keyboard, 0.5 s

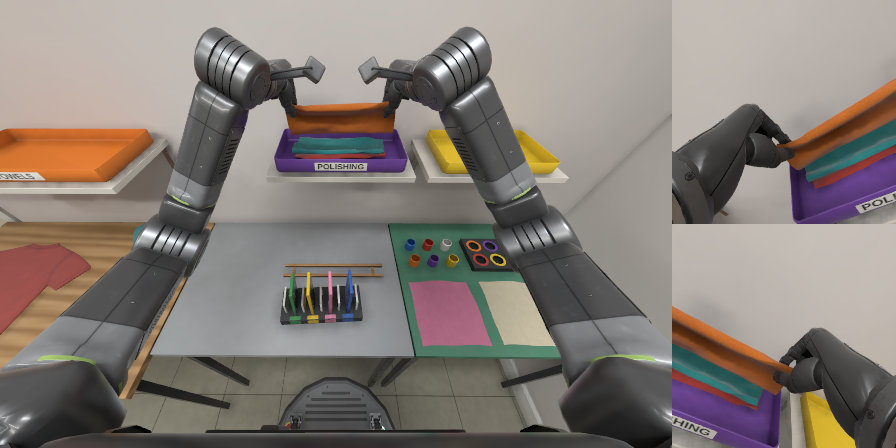R 116 193 536, -10 86 51, 0 -51 86, 0, tips 16 36 125, 19 52 126, 6 45 63, -10 43 56, -22 42 51. L -99 193 536, 10 86 51, 0 51 -86, 0, tips 15 -36 126, 19 -50 125, 7 -45 63, -10 -43 56, -22 -42 51. Base. Head 0 47. Camera 702, 0 73 68, 100 0 0

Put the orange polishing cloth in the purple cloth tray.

R> f14 w54 i5 L> d1 f15 w54 i4
